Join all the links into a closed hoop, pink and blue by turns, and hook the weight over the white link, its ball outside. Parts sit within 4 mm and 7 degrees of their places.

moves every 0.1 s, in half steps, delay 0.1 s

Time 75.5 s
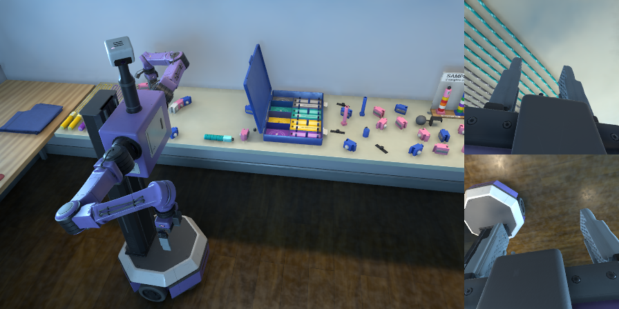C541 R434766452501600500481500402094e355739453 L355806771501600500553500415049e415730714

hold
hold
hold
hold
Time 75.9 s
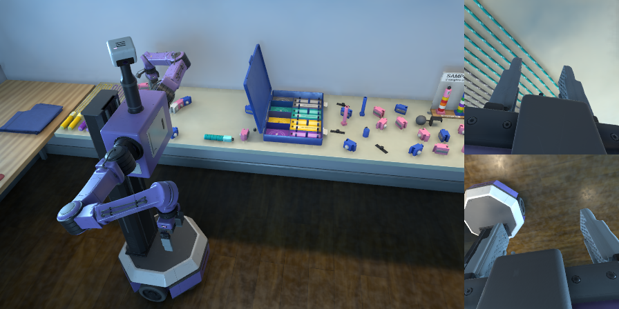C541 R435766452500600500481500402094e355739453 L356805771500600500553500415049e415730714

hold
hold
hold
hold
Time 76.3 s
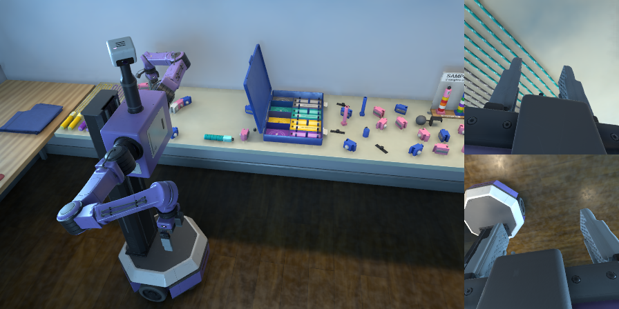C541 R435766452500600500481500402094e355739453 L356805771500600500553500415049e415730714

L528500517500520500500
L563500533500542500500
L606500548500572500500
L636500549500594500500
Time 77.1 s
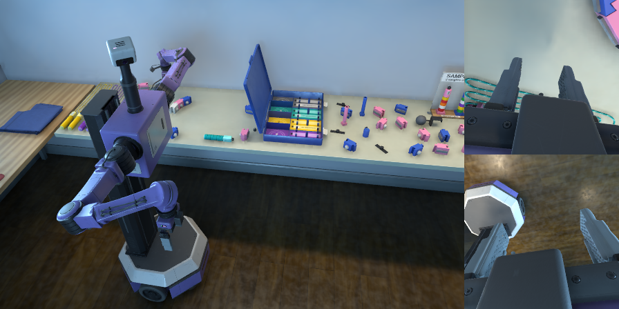C541 R435766452500600500481500402094e355739453 L387806778500600500482500402049e428719708

L651500403500586500500
L643500389500576500500e594434406
L635500379498564501500e586440398
L630500374498556501500e577446391
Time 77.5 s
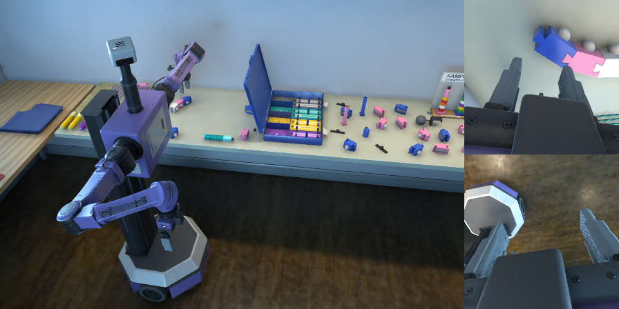C541 R435766452500600500481500402094e355739453 L412805763500600501438501422049e443707694

L626500369497550499500e565450388
L624500368497544499500e556454383
L619500366497534499500e548460379
L618500364500524500500e540464374
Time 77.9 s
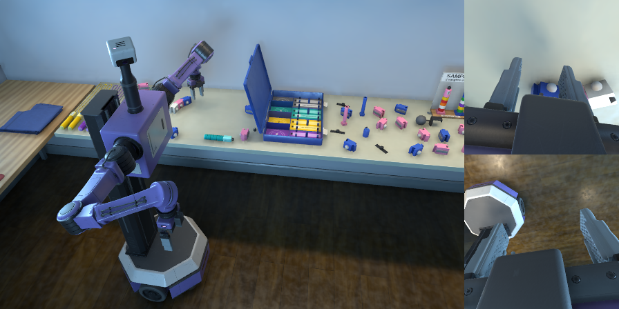C541 R435766452500600500481500402094e355739453 L433805742500600500418500443049e454699674

L614500361499514498500e530470371
L611500358e521474369
L605500354e512480368
L599500350e501482368
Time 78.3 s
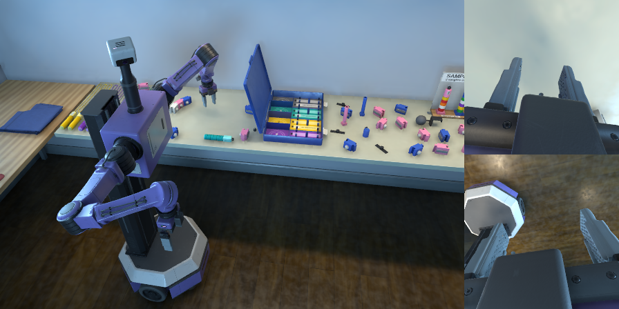C541 R435766452500600500481500402094e355739453 L452805719500600501413500451049e458695653

L593500346e492486367
L590498343e479490368
L585498341
L579498337e454480396
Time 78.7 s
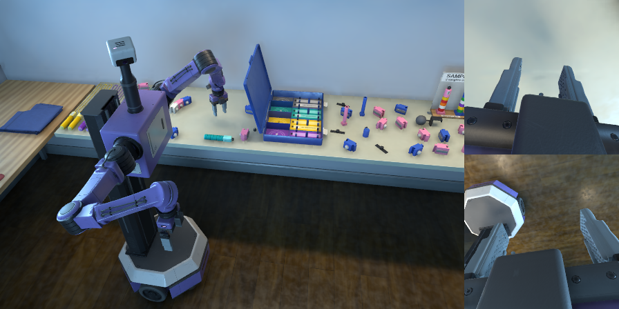C541 R435766452500600500481500402094e355739453 L467806694500600501413500451049e456693630

L572498335e444466425
L567498333e440458453
L566498331497498499500e445460470
L568496331e453468480
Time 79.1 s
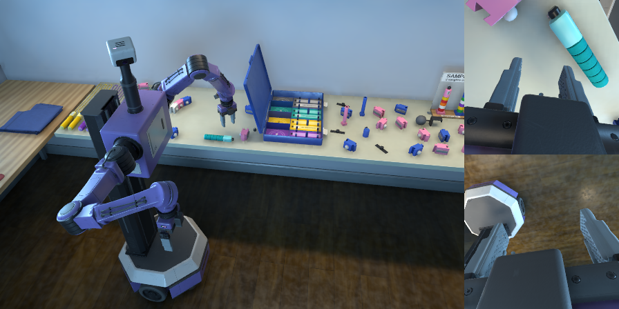C541 R435766452500600500481500402094e355739453 L479806667499600501413500451049e447688619

L573496333e468480485
L580496334e483492490
L592496342e503504497
L601496354e521516504
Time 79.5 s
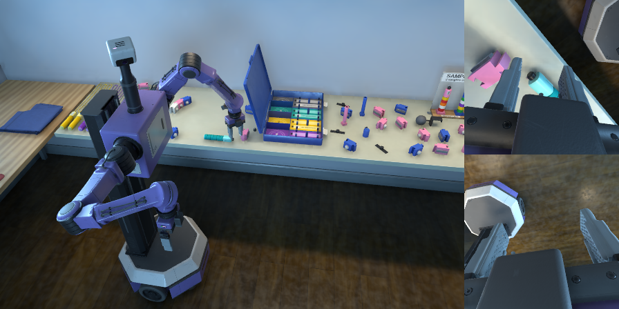C541 R435766452500600500481500402094e355739453 L490806640499600501413500452049e443686615

L596496379e533522513
L584496410e535524516
L558496446e526516516
hold
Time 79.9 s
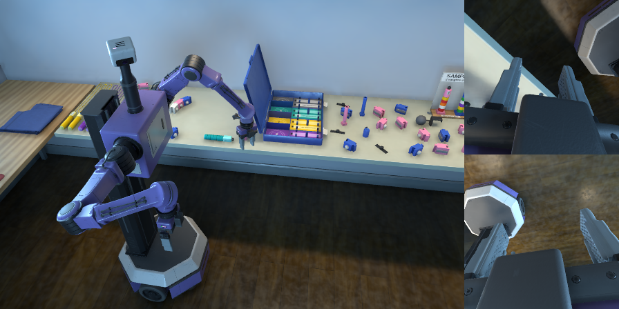C541 R435766452500600500481500402094e355739453 L505806620499600501413500451049e448690617

L512496493
hold
hold
hold
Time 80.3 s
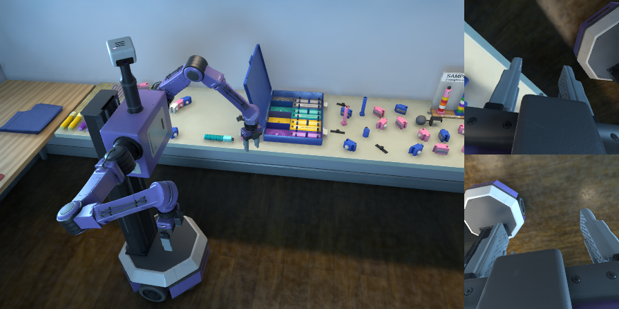C541 R435766452500600500481500402094e355739453 L507805618500600500413500451049e449690617

hold
hold
B503500500
B509500500
B515500500
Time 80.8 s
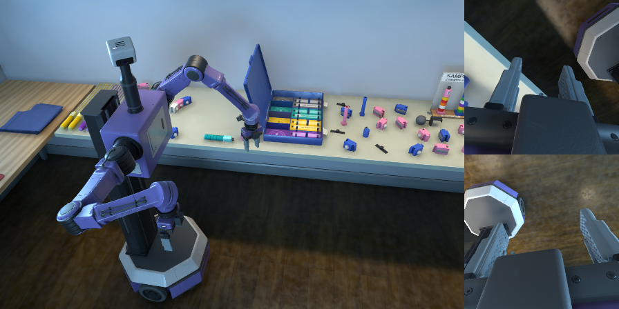C541 R436766452500600500481500402094e357739453 L508805618500600500413500451049e450690617

B521500500
B528500501
B534500501
B539500501
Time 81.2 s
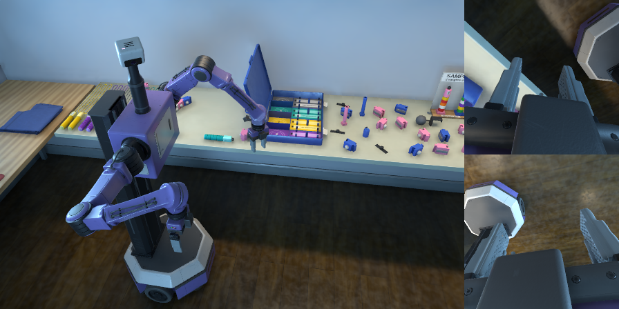C541 R447766450500600500481500402094e368739451 L519805616500600500413500450049e461690615

B544500501
B550500501
B554500501
B559500501
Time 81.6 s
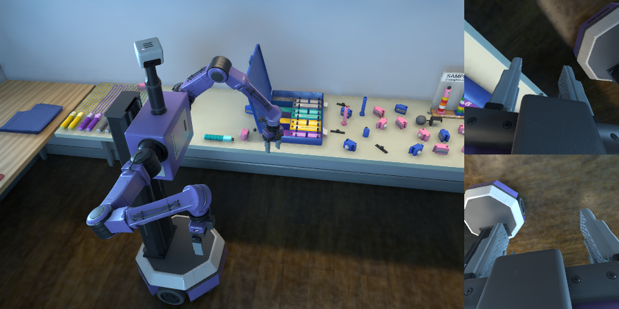C541 R467766446500600500482500402094e388739447 L539805613500600500413500450049e481690612

B562500501
B566500501
B569500501
B572500501
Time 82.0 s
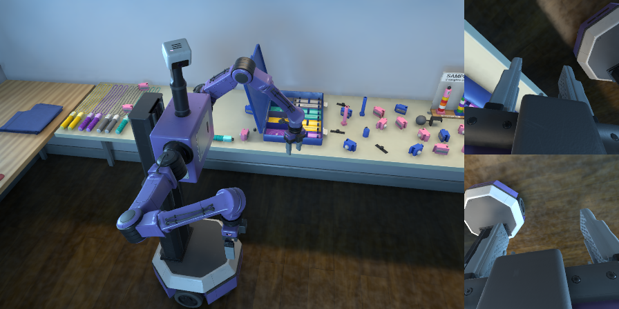C541 R495766441500600500482500402094e416739442 L566805608500600500413500450049e508690607

B573500501
B574500501
B576500501
B576500501
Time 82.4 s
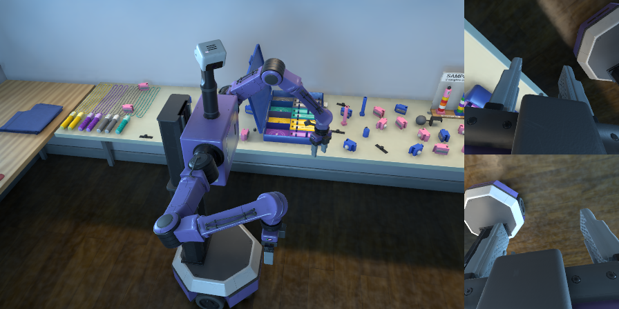C541 R526766436500600500482500402094e447739436 L597805603500600500414500450049e539690601

B576500502
B575500502
B574500501
B572500501
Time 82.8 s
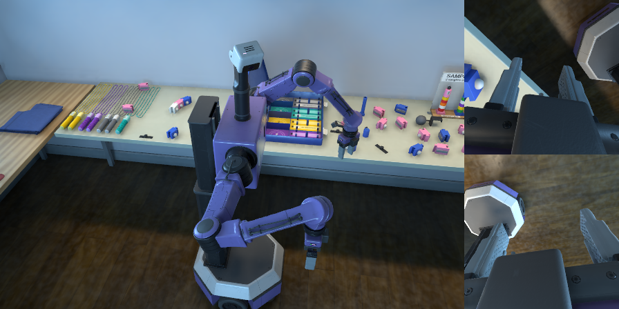C541 R558766430500600500482500402094e479739431 L629805598500600500414500449049e570690596

B569500501
B566500501
B563500501
B560500501
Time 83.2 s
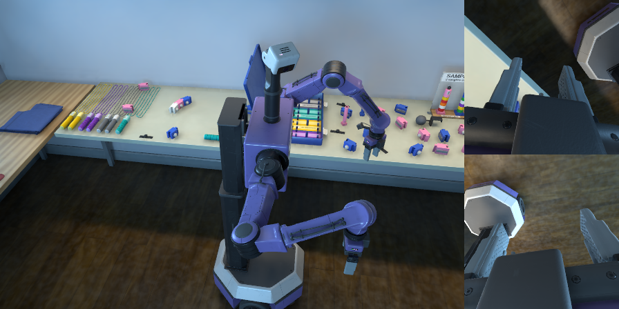C541 R586766425500600500483500402094e507739426 L656805593500600500414500449049e598690591

B556500501
B551500501
B546500501
B540500501
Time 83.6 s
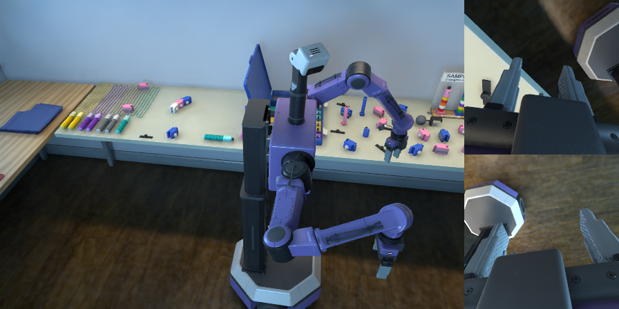C541 R609767422500600500483500401094e529739422 L678805590500600500414500449049e619690588

B535500500
B529500500
B523500500
B517500500
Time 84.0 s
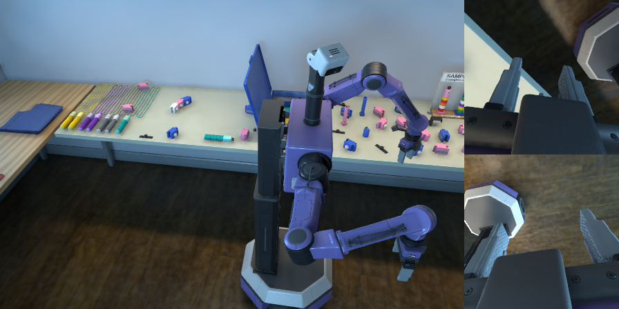C541 R621767420500600500483500401094e542739420 L691806588500600500414500449049e632690586

B511500500
hold
hold
hold
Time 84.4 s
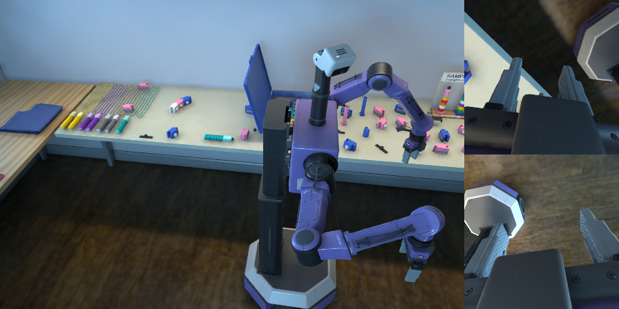C541 R624766419500600500483500401094e545739419 L693805587500600500414500449049e635690585

hold
hold
hold
L501500530e507494529
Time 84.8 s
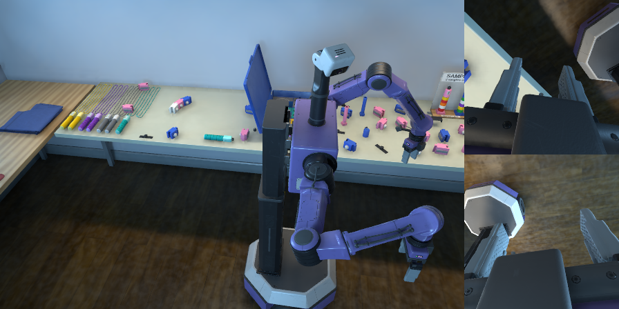C541 R624766419500600500483500401094e544739419 L693805587500600500414500449049e635690585

L502498564e513490553
L505500608
L506500638
L507500657
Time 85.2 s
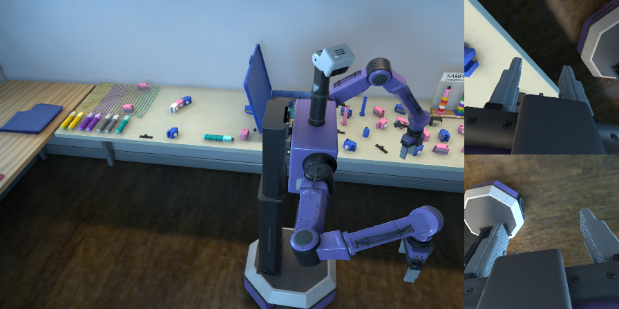C541 R624766419500600500483500401094e544739419 L694805601500600500414500449049e637689596

L506500664
L504500666
L504500666e513512592
L505500668e511516591
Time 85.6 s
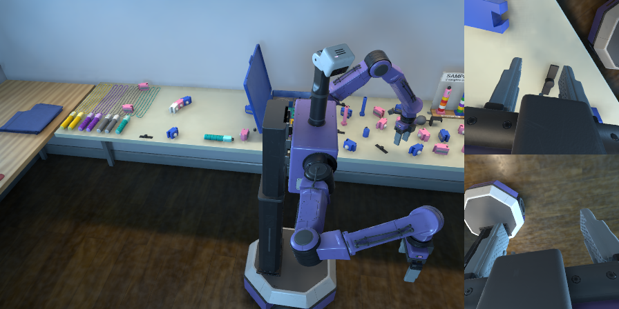C541 R624766419500600500483500401094e544739419 L695805628500600499414500449049e640689612

L505500668e508522589
L505502668e507530592
L505502668
L505500668
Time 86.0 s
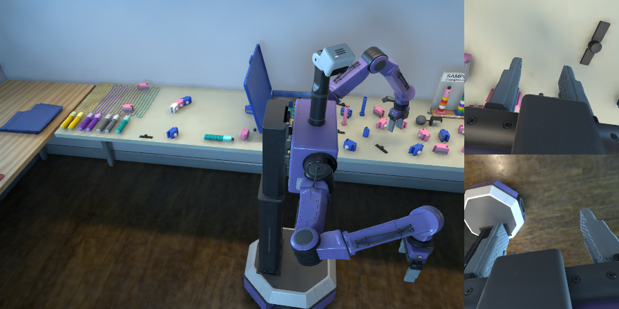C541 R624766419500600500483500401094e544739419 L696805656500600499414499449049e641694628

L505500668
L504500666
L504500666
L506500664
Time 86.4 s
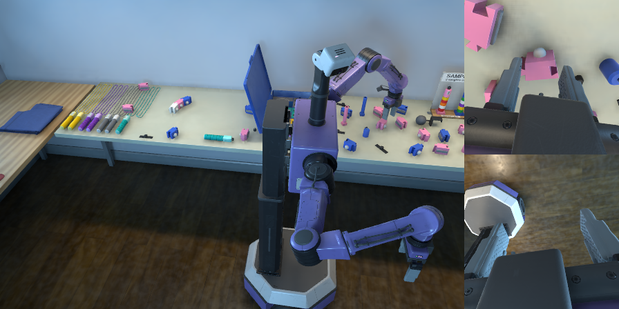C541 R624766419500600500483500401094e544739419 L697805683500600499414499449049e640703643

L505500657
L505500636
L503500609
L503498568
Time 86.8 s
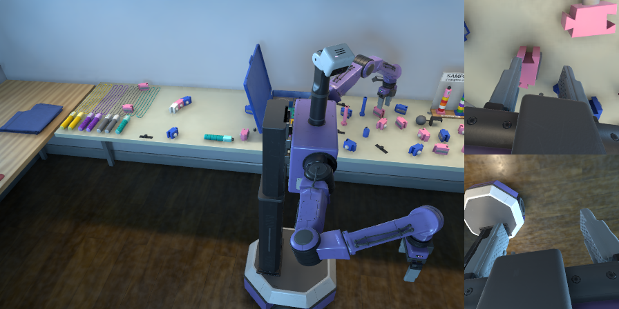C541 R624766419500600500483500401094e544739419 L697806707499600499414499449049e639718656

hold
L502498510
hold
hold
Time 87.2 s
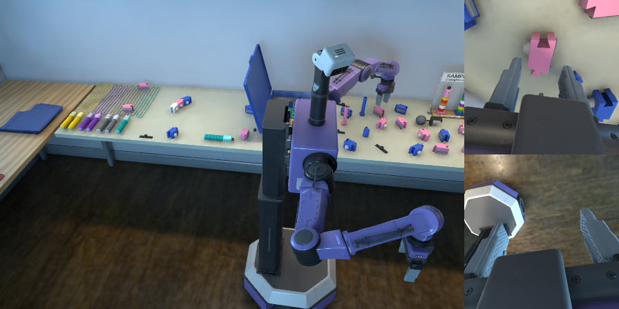C541 R624766419500600500483500401094e544739419 L697805711500600500414500449049e639722657

hold
L503526501
L503552503
L501570504
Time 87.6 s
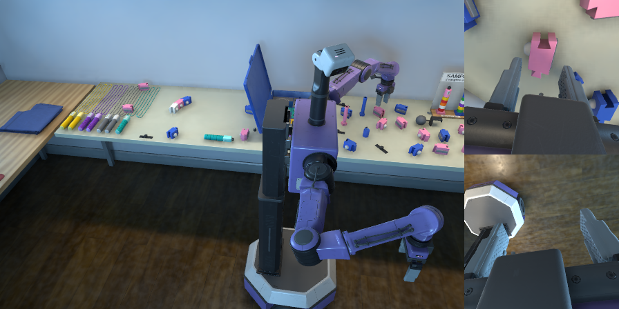C541 R624766419500600500483500401094e544739419 L697809711500600500414500449049e639725658

L501570504
L501548502
L500526500
hold
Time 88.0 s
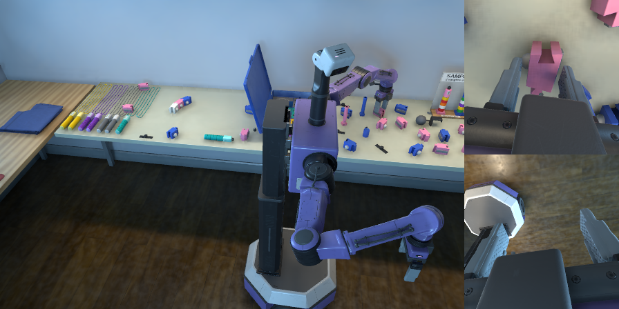C541 R624766419500600500483500401094e544739419 L698818711500600500414500449049e640732658

hold
hold
hold
L500500500500500500460
L500498500500500500460
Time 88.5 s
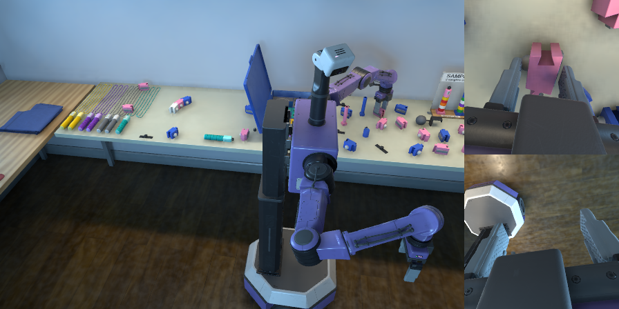C541 R624766419500600500483500401094e544739419 L698818711500600500414500449044e640733658

L500498500500500500465
hold
L500482500
L500454500
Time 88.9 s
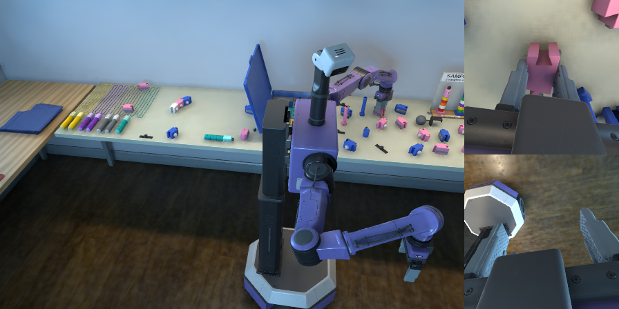C541 R624766419500600500483500401094e544739419 L698818711500600500414500449034e640732658

L501424480500496500500e498422486
L499408449500492500500e498386468
L497418406500486500500
L495444370501482502500
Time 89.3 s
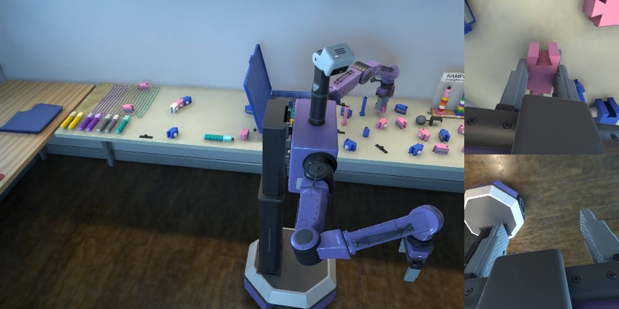C541 R624766419500600500483500401094e544739419 L698807707501600500415500447034e640716654

L492470346501476502500
L491488333501474502500
L491494327500474500500
L492496324498474501500e503434391
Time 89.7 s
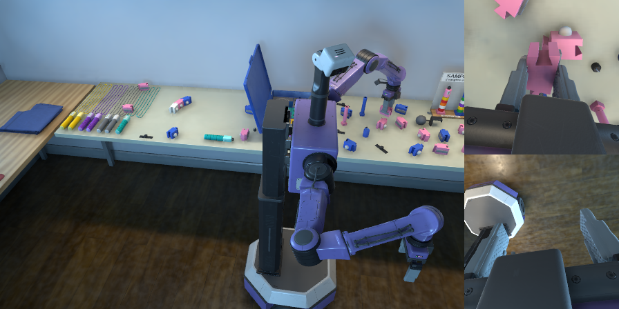C541 R624766419500600500483500401094e544739419 L697801682500600501423501436034e640699639

L492496324498474501500
L492496324498474501500
L494498324498474501500
L493498322498474501500
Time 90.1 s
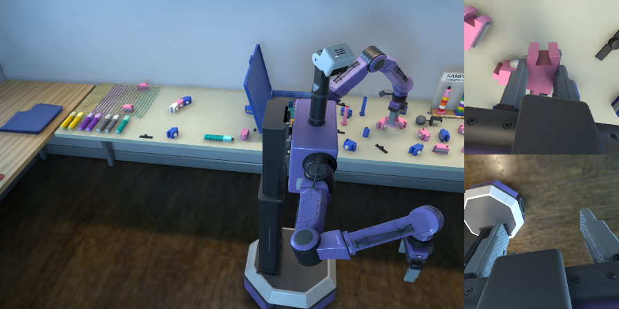C541 R624766419500600500483500401094e544739419 L696800654501600501433501426034e640690621

L493498322498474501500e489480386
L494498324499474503500e483486384
L494498324498474501500e480494387
L493498326498476501500e476500393
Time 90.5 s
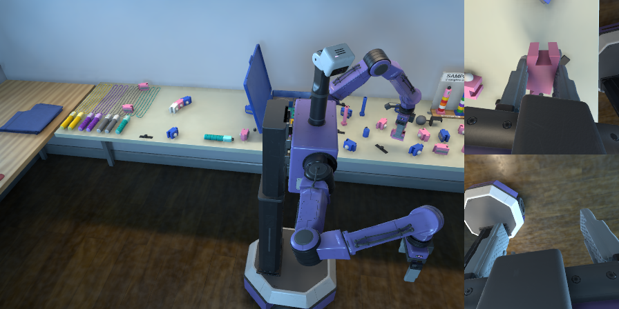C541 R624766419500600500483500401094e544739419 L696799626500600501445501416034e637687602

L492498341498478501500
L494500367498482501500e480502435
L495500403498486501500e488500466
hold
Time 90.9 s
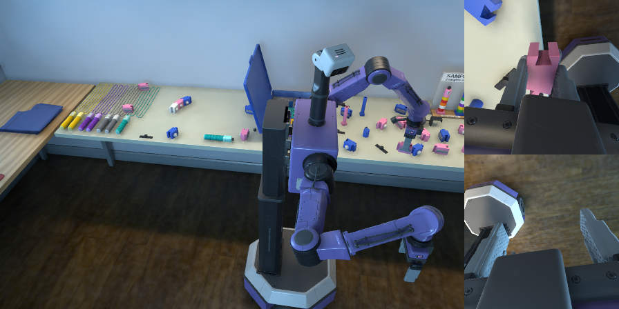C541 R624766419500600500483500401094e544739419 L695799601500600501456501410034e634687589

L499500477
hold
hold
hold
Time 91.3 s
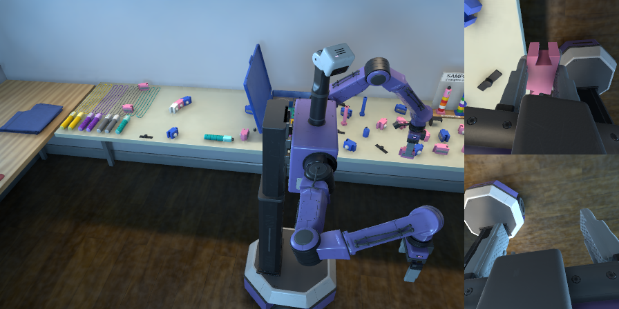C541 R624766419500600500483500401094e544738419 L695799596500600500458500409034e633687589

hold
B498500500
B494500500
B489500500
B484500500
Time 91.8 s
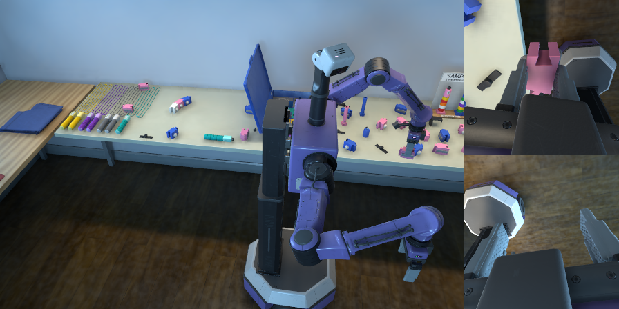C541 R623767419500600500483500401094e542738420 L693799596500600500458500409034e631687589

B480500500
B475500500
B471500500
B467500500
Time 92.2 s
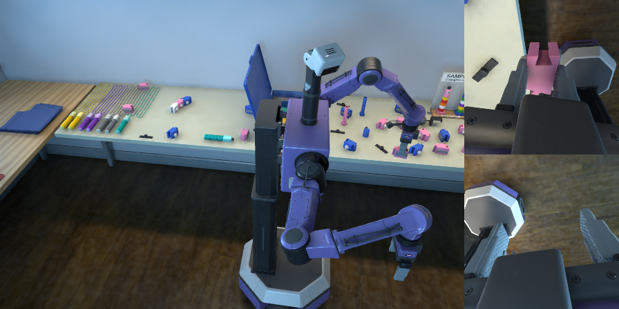C541 R614766421500600500483500401094e532738421 L684799598500600500458500409034e621687591

B463500500
B459500500
B455500500
B451500500
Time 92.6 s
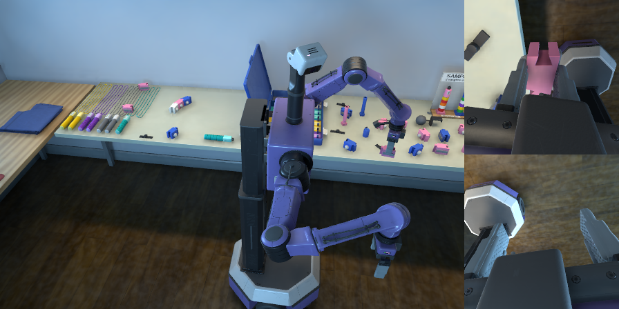C541 R598766424500600500483500401094e516738424 L668799601500600500458500409034e605687594

B448500500
B445500500
B441500499
B438500499
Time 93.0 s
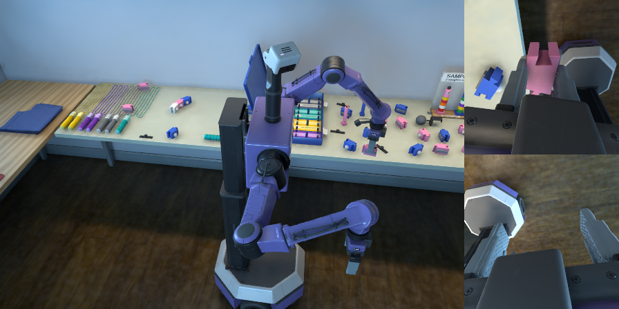C541 R576766428500600500483500401094e493738428 L646799604500600500458500409034e582687598

B436500500
B433500500
B431500500
B429500500
